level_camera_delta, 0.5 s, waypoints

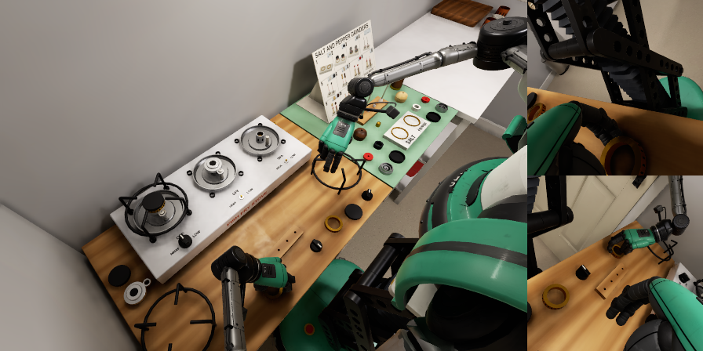R 224 606 491, 1 100 0, -51 0 -86, 40, tips 15 19 125, 24 74 126, 7 75 126, -10 41 66, -21 39 59. L 41 775 173, 0 100 0, -100 0 -8, 50, tips 15 -14 124, 24 -79 125, 7 -79 125, -9 -41 57, -21 -41 53. Base. Camera 790, 2 81 59, 100 -2 0

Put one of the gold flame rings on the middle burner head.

R500500500500500500501t500500500i500500500m500500500r500500500l500500499 L482432533500483500485t501479497i499511499m500510498r499497498l500498498 B500500500
